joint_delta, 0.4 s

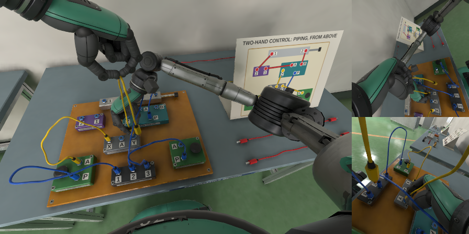R joints 62 19 -66 86 94 -76 -31, 394 72 893, -34 -1 -94, -5 100 0, 4, tips 14 36 124, 25 54 125, 6 56 125, -10 42 56, -22 42 51. L joints 91 50 -61 126 97 -76 11, 362 38 1125, 0 0 -100, -40 92 0, 0, tips 17 -39 107, 19 -52 108, 7 -45 63, -10 -43 56, -22 -42 51. Torso joints 271. Base. Head -11 49. Camera 117 -15 1315, 57 -13 -81, -20 -98 2

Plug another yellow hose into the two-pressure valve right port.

R490517502530483523494496t503511496i498493497m500493497r500500500l501499501 L495503498505495504500500t501492495i501507496m500501501r499500499l500500500 B500500500
